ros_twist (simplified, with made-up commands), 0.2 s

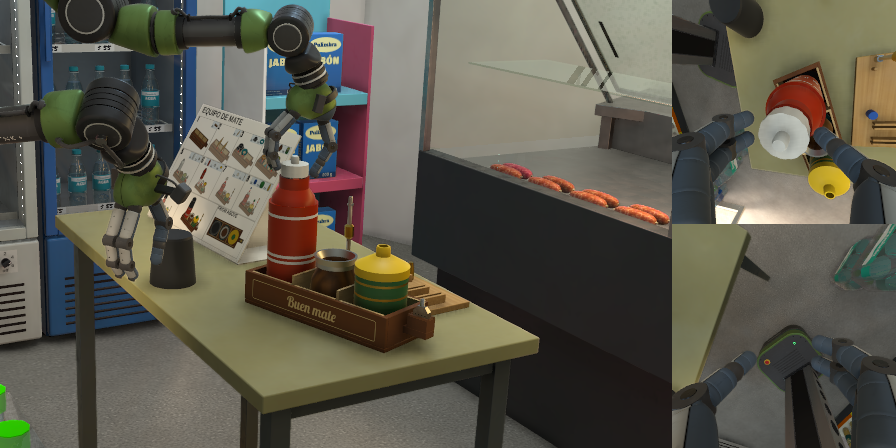R 445 -266 192, 0 0 -100, -54 -84 0, 56, tips 0 -37 146, 12 36 147, -12 35 147. L 696 73 261, -22 -6 -97, 94 25 -23, 60, tips 0 39 146, 12 -38 147, -12 -38 147. Base. Camera 521 -1691 666, 14 95 -28, 99 -13 5

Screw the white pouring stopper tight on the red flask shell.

right_twist: {linear: {x: 0.000, y: 0.000, z: 0.000}, angular: {x: 0.00, y: 0.00, z: 0.00}}
right_gripper: {position: 0.056}
right_thumb: {thumb_x: 0.000, thumb_y: 0.000, thumb_z: 0.000}
right_index: {index_x: 0.000, index_y: 0.000, index_z: 0.000}
right_middle: {middle_x: 0.000, middle_y: 0.000, middle_z: 0.000}
left_twist: {linear: {x: -0.003, y: 0.003, z: -0.001}, angular: {x: -0.01, y: 0.01, z: 1.94}}
left_gripper: {position: 0.061}
left_thumb: {thumb_x: 0.000, thumb_y: 0.000, thumb_z: 0.000}
left_index: {index_x: 0.000, index_y: 0.000, index_z: 0.000}
left_middle: {middle_x: 0.000, middle_y: 0.000, middle_z: 0.000}
cmd_vel: {linear: {x: 0.000, y: 0.000}, angular: {z: 0.00}}
